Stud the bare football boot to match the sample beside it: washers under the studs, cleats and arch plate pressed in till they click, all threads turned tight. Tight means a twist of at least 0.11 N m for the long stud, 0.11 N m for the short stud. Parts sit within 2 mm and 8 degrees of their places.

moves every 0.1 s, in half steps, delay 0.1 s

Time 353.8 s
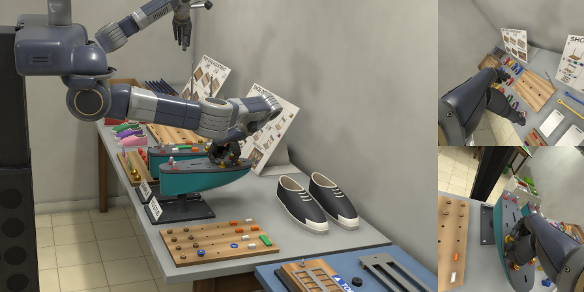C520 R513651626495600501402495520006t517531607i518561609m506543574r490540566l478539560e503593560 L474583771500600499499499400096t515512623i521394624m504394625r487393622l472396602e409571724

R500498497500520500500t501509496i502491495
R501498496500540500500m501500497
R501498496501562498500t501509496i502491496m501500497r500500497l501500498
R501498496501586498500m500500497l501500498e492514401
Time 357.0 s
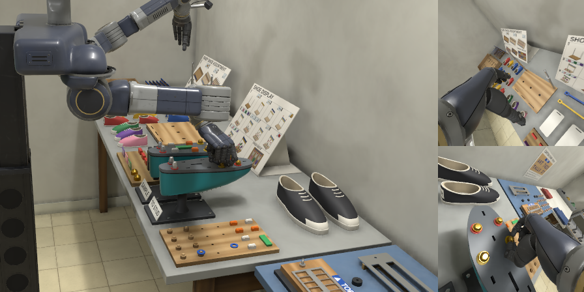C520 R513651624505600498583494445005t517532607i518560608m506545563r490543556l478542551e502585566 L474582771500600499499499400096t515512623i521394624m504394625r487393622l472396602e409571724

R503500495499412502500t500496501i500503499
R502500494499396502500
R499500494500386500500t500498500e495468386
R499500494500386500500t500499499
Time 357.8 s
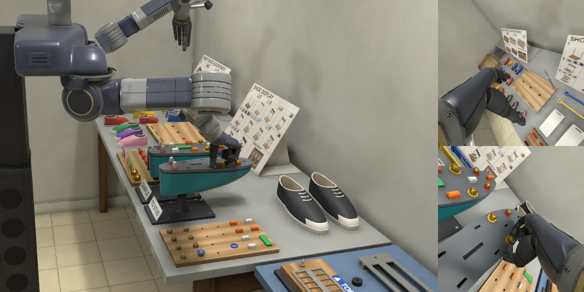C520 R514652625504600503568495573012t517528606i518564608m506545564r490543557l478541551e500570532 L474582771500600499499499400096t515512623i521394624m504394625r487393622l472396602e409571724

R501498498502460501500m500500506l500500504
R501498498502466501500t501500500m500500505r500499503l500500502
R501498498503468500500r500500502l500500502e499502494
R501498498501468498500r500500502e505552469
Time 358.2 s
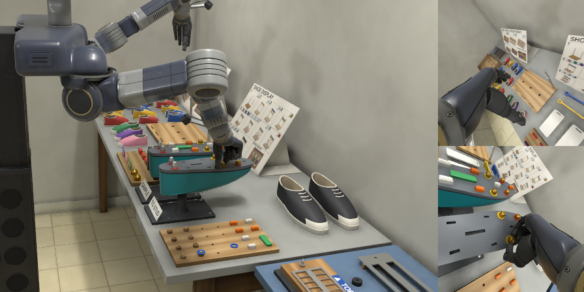C520 R514651625502600504535495593011t517529606i518565608m507543573r490540563l478540556e498560532 L474582771500600499499499400096t515512623i521394624m504394625r487393622l472396602e409571724

R498500499500466500500r500500502
R498500499500458500500r500500502l500500501e503620455
R498498499500444500500e498648469
R498498499500434500500e496640499
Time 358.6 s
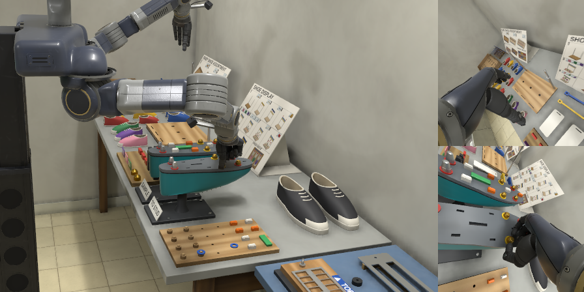C520 R514651625501600505512495599011t518528606i518565608m507543574r490540565l478540558e499575525 L474582771500600499499499400096t515512623i521394624m504394625r487393622l472396602e409571724

R498500499500426500500l501499501e498608533
R496502499500410500500
R494500501498396499500
R494500501498388499500e524492621
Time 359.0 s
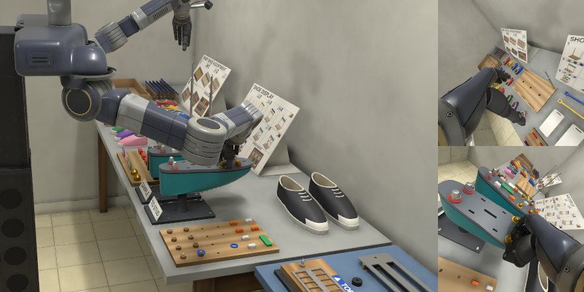C520 R514651625498600505458494590011t518528606i518565608m507543574r490540566l479539559e499599530 L474582771500600499499499400096t515512623i521394624m504394625r487393622l472396602e409571724

R496498499500390500500e520472630
R496496499500408500500
R497496498500430497500e502472590
R498498496500460497500
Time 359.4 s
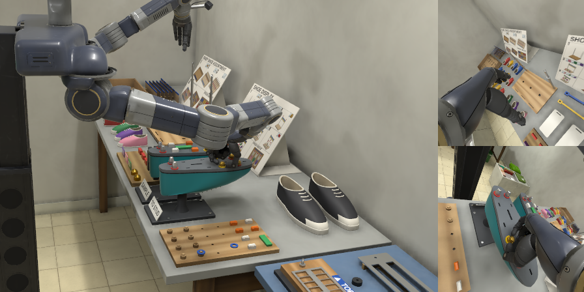C520 R513652626494600503407493535011t518528606i518565608m507543574r490540566l479539560e503596554 L474583771500600499499499400096t515512623i521394624m504394625r487393622l472396602e409571724

hold
hold
R500498497
R498498499498500499500t500504500i501496500
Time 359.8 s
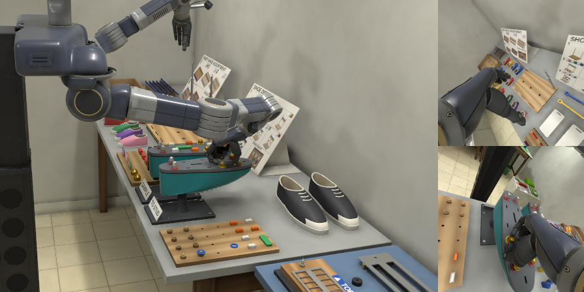C520 R513651626494600502402494518011t518528606i518565608m507543574r490540566l479539560e503594560 L474582771500600499499499400096t515512623i521394624m504394625r487393622l472396602e409571724

R498498499t500505500i501495500
R500498497500502500500
R500498497500506500500t500498500i500495500
R498500496500508500500t500501499i500497498r500500499
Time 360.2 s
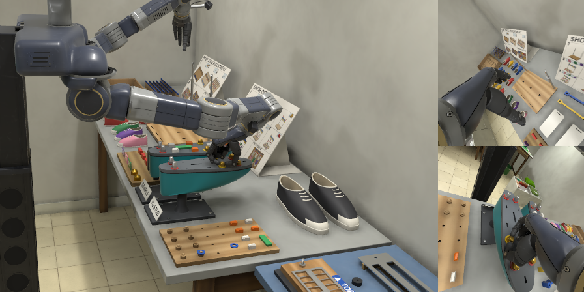C520 R513651626495600501402495519006t518532606i518561608m506543574r490540566l479539560e503593560 L474583771500600499499499400096t515512623i521394624m504394625r487393622l472396602e409571724

R498500496501512498500t500505497i501494496m500500497r500500497l500500498
R500500497501520498500t501509496i502492495
R501498498500538500500m500500497r500500497l501500497
R501498496500560500500t501509496i501491496m500500497r500500497l501501497e500508434
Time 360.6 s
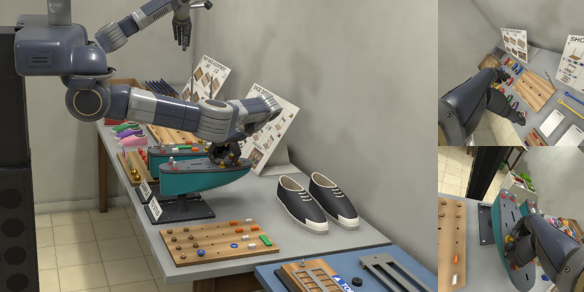C520 R513651626495600502404495529005t517532606i518560607m507543572r490540564l479539558e503594557 L474583771500600499499499400096t515512623i521394624m504394625r487393622l472396602e409571724

R501500496500586500500m500500497r500500497
R501500496500604500500m500500497r500500497l500500498e483512387
R501500496503608500500m500500497r500500497l500500498
R501500496503602500500e478484410
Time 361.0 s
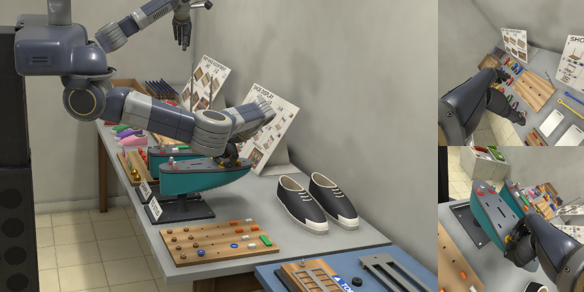C520 R514651626497600503437496578004t518533606i518560608m507543568r490540561l479540555e501597537 L474582771500600499499499400096t515512623i521394624m504394625r487393622l472396602e409571724

R500498497502586501500m500500497r500501497l500501498e489450440
R500500497502568501500
R500500497500558500500e501436488
R500500497500554500500m500501498r499501499l500501499
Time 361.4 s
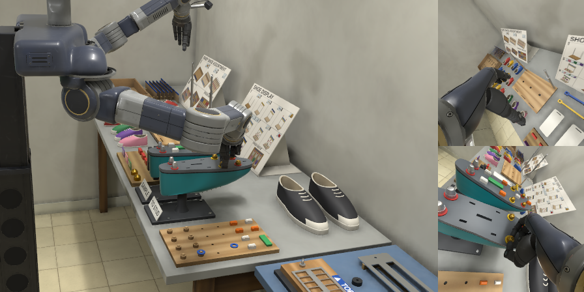C520 R514651625500600505497495600004t518533606i518560608m507543565r490541558l479540552e498589522 L474582771500600499499499400096t515512623i521394624m504394625r487393622l472396602e409571724

R500500497500552500500e504422515
R498500499502550501500
R498500499502548501500m500501499r500502499l500501499
R498500499502548501500
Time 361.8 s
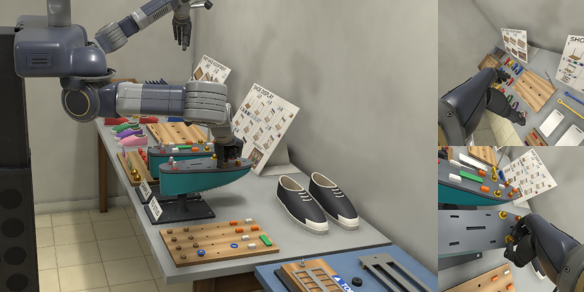C520 R514651625502600505535495594005t518533606i518560608m507544563r490541557l478541552e498573525 L474582771500600499499499400096t515512623i521394624m504394625r487393622l472396602e409571723

R498500499500548500500
R498500499500560500500e513536524
R498500499500580500500
R498500499500598500500e522544580
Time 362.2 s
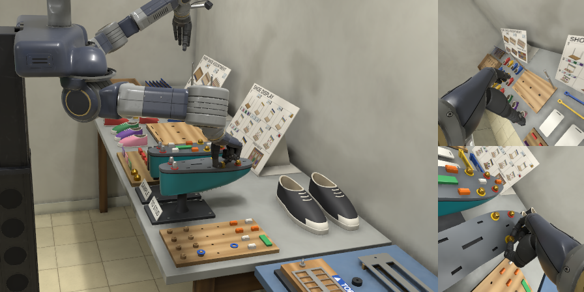C520 R514651624504600504567495574005t517533606i518560608m507545562r490543556l478542551e500578527 L474582771500600499498499400096t515512623i521394624m504394625r487393622l472396602e409571724

R498500499500610500500
R500500500500616500500e513540623
R500500500499616502500
R498500499499608502500e494528609
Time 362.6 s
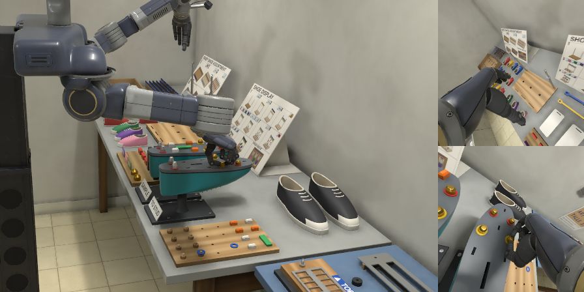C520 R514651624505600502600495505005t516532606i518560608m507545562r490543556l478542551e504587547 L474582771500600499499499400096t515512623i521394624m504394625r487393622l472396602e409571724

R498500499497588500500e491496592
R498500499497562500500e492474566
R500500497499534502500
hold
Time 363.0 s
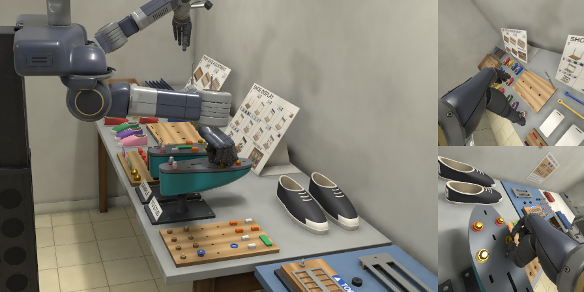C520 R513651624505600498581494442005t516532606i518560608m507545562r490543556l478542551e502587567 L474582771500600499498499400096t515512623i521394624m504394625r487393622l472396602e409571724

hold
hold
R501500498499494502500t502506497i501494497e500486503
R501500498499486502500t500501499i500498499e502472497
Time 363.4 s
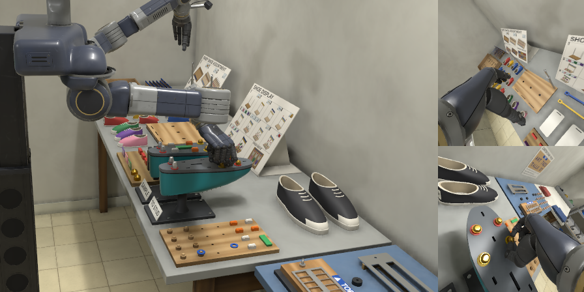C520 R513651624505600498580495440005t516532606i518560608m507545562r490543556l478542551e502587567 L474582771500600499499499400096t515512623i521394624m504394625r487393622l472396602e409571724

R501500498499464502500t500499500i500501500e507466480
R502500497499438502500t500497501i500502500e507464456
R502500494499412502500t500496500i499503500
R502500494499394502500
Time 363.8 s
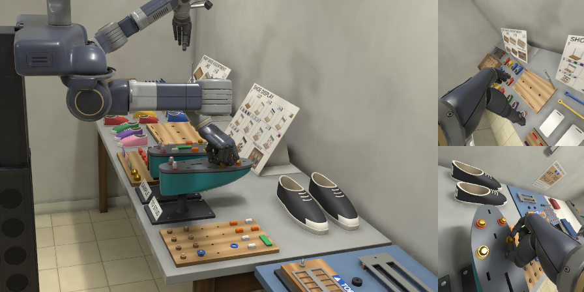C520 R514651625506600499593494464007t515531607i518561608m507545562r490543556l478542551e503580562 L474583771500600499499499400096t515512623i521394624m504394625r487393622l472396602e409571724

R501500496500386500500i500502500e497474380
R499500494500386500500
R498498496500394500500e480466404
R498500499500402500500
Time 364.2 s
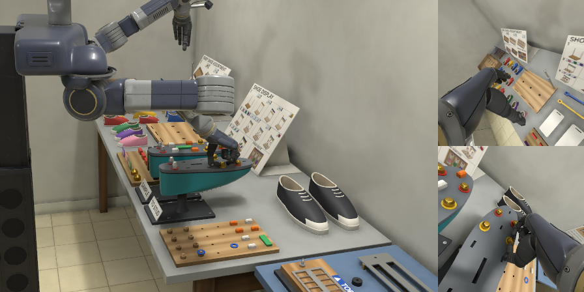C520 R514652625505600502590495544012t516528607i518564608m507545562r490543556l478542551e503574539 L474582771500600499499499400096t515512623i521394624m504394625r487393622l472396602e409571724

R500498500500418500500t501501500i500501500m500499505r500499502l500500502e482444470
R500496500502444501500m500499506r500498506l501498505
R501498498502460501500t502501500m500500506r500499504l501496505
R501498498502466501500m500500506r500497504l500499504
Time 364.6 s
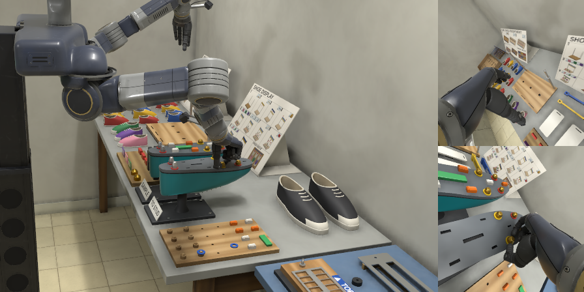C520 R514652625503600504550495587011t516529607i518565608m507544566r490542558l478542553e499563531 L474582771500600499499499400096t515512623i521394624m504394625r487393622l472396602e409571724

R503496500503468500500m500500505r500498504l500500503e499502494
R500498500501468498500m500499505l500500503
R497500498500468500500e507590456
R498500499500460500500r500501501e504618456
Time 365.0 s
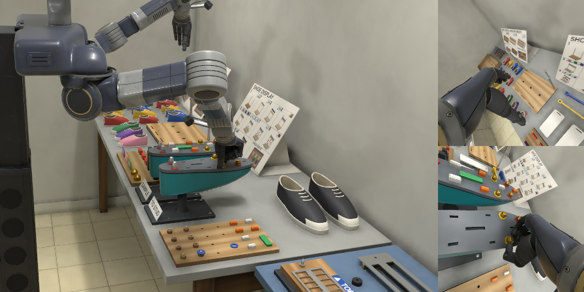C520 R515652625502600505527495596011t518529607i518565608m507544573r490539564l478540558e498563530 L474583771500600499499499400096t515512623i521394624m504394625r487393622l472396602e409571724

R498500499500446500500r500501501l501500501e498642469
R498498499500434500500r500501501e495640497
R498498499500428500500e497612528
R496502499500412500500
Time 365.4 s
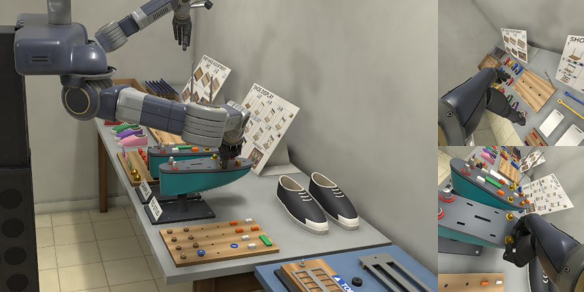C520 R514651625500600505490495599010t518529607i518565608m507543574r490540565l479539559e498590524 L474582771500600500499500400096t515512623i521394624m504394625r487393622l472396602e409571724

R496502499498396499500
R494500501498388499500e524494618
R494498501498388499500
R496496499500406500500r500500501e511468619
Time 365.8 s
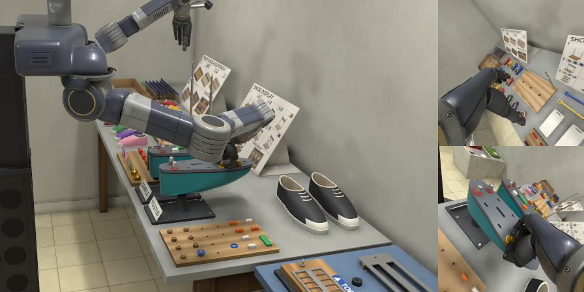C520 R514652626496600504426495567010t518529607i518565608m507543574r490540565l479539559e501598541 L474582771500600499499499400096t515512623i521394624m504394625r487393622l472396602e409571724

R497496498498428499500
R500496497500458497500
hold
hold
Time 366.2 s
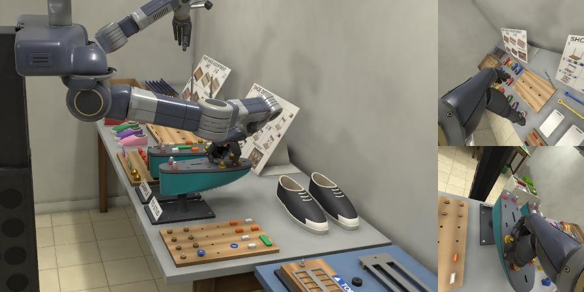C520 R513651626494600502402494519010t518529607i518565608m507543574r490540566l479539560e502594560 L474583771500600499499499400096t515512623i521394624m504394625r487393622l472396602e409571724

hold
hold
hold
Rt500505500i500495500
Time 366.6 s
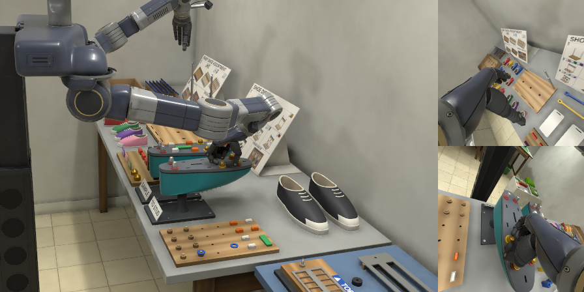C520 R513652626495600502402495519010t518529607i518565608m507543574r490540566l479539560e502594560 L474582771500600499499499400096t515512623i521394624m504394625r487393622l472396602e409571724

R497500498500502500500
R498500496500504500500i501494500
R498498496500506500500t500498499i500499499
R498498496500512500500t501505497i502493496m500500498r500500498l500500499
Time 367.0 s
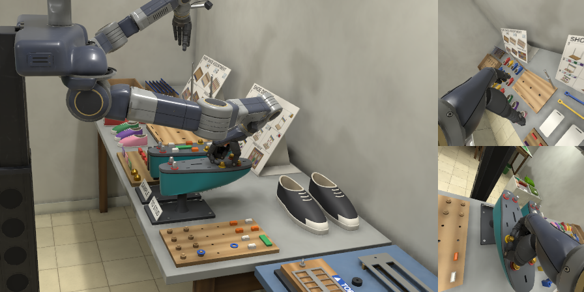C520 R513652626495600501402495520005t517532607i518561609m507543574r490540566l479539560e502594560 L474583771500600499499499400096t515512623i521394624m504394625r487393622l472396602e409571724

R498500496500520500500t502512493i503487492m500500497r500500497l500500497
R498500496500538500500t502518491i503483490m500500497e501504457
R501498496500560500500m500500497r500500497
R499498494501584498500t502519491i501483490m500500497r500500497l501501498e494512402
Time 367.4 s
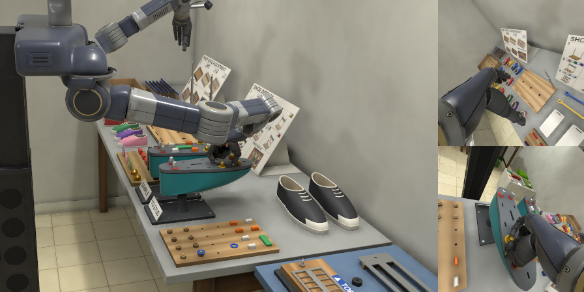C520 R513652626495600502407495536004t517532606i520560608m507543572r490540564l479539557e503595554 L474583771500600499499499400096t515512623i521394624m504394625r487393622l472396602e409571724

R499500494501600498500t503518490m500500497l501501498
R499500494502606501500m500500497r500500497l501501498e478502393
R501500496502604501500m500500497l500500498
R500500497503588500500t504518490m500500497r500500497l500500498e485464435
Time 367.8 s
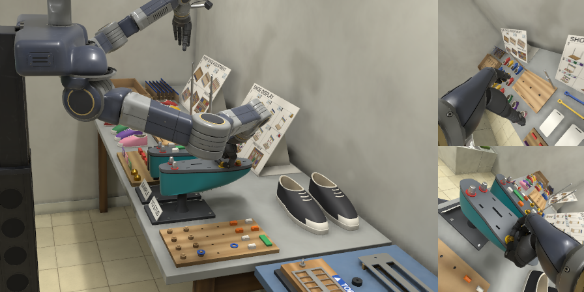C520 R514652626498600504452496587004t516533606i519560608m507543568r490540561l479540555e500596532 L474582771500600499499499400096t515512623i521394624m504394625r487393622l472396602e409571724

R498500496503570500500e493446461
R498500496500560500500m500501497r500501498l500501498
R498500499500556500500e505426503
R498500499500552500500e506412519
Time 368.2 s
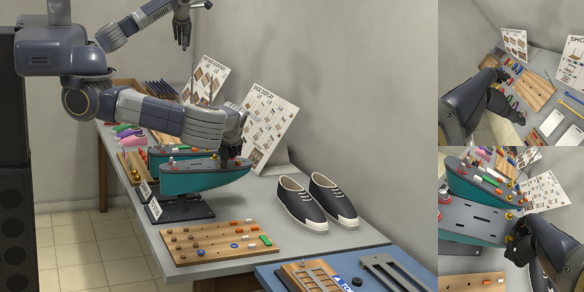C520 R514652625501600505506495600004t517533606i519560608m507544565r491540558l479541553e498585522 L474582771500600499499499400096t515512623i521394624m504394625r487393622l472396602e409571724

R497500498500550500500m500501499r499501499l500501499
R497500498502548501500
R496500499502546501500
R496500499500548500500r500502499
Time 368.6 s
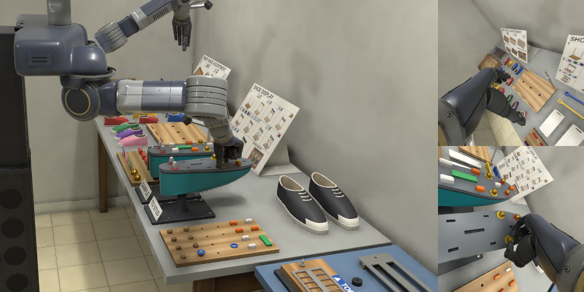C520 R514652625502600505542495590005t517533606i519560608m507545563r490541557l478542551e499572525 L474583771500600499499499400096t515512623i521394624m504394625r487393622l472396602e409571724

R496500499500552500500e510536517
R498500499501554498500
R498500499501554498500
R498500499500554500500e513522547
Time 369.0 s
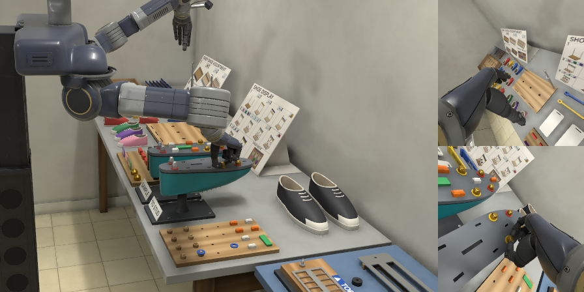C520 R514652624504600504572494569005t517533606i519560608m507545563r490543556l478542551e500579528 L474582771500600499499499400096t515512623i521394624m504394625r487393622l472396602e409571724

R498500499499554502500
R498500499498554499500
R498500499498556499500
R498500499500556500500t507518490e507518562
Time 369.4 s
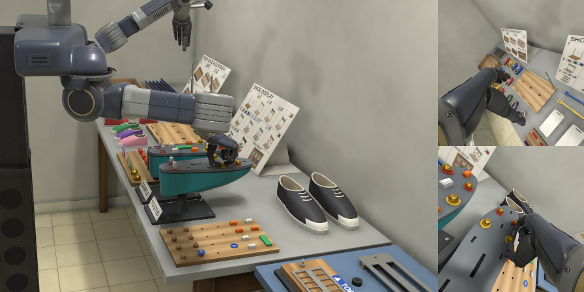C520 R514652624505600503593494536005t515533606i519560608m507545563r490543556l478542551e503584538 L474582771500600499499499400096t515512623i521394624m504394625r487393622l472396602e409571724

R498500499499554502500
R498500499499554502500
R498500499499556502500e499520560
R498500499500556500500
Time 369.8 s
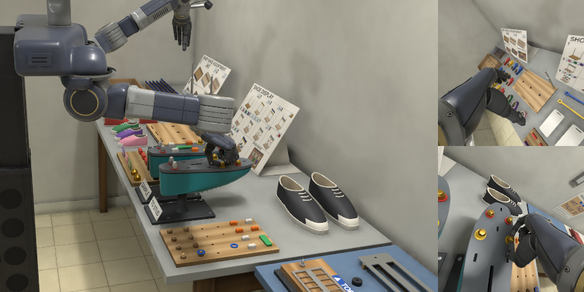C520 R514652624506600501600495497005t514533606i519560608m507545563r490543556l478542551e504588550 L474582771500600499499499400096t515512623i521394624m504394625r487393622l472396602e409571724

R498500499498556499500
R498500499497554500500e495500555
R500500500499552502500t510518489e495478555
R500500500499546502500e495474545
